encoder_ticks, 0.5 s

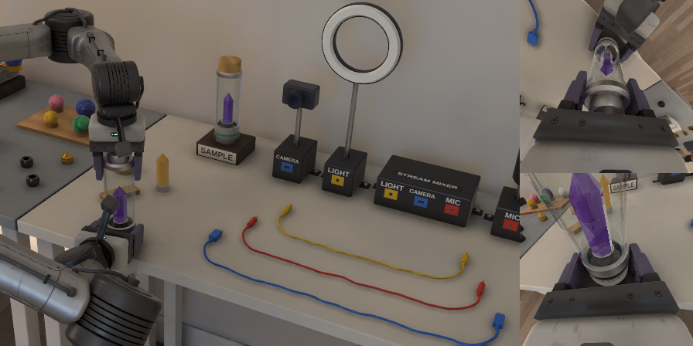R joints 67 33 -115 118 131 41 113, 428 29 22, 55 82 -14, 83 -56 0, 67. L joints 88 24 -86 113 89 -94 164, 430 32 154, 0 0 -100, -96 26 0, 58. Torso joints 260. Base. Camera 216 -1191 828, 33 81 -48, 94 -34 6
2815,2419,742,3388,3539,2513,3335,67,3044,2316,1072,3336,3060,977,3917,58,260,0,0,2048

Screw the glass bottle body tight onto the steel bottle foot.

2816,2419,742,3388,3539,2513,3335,67,3063,2315,1090,3334,3086,961,3915,48,260,0,0,2048
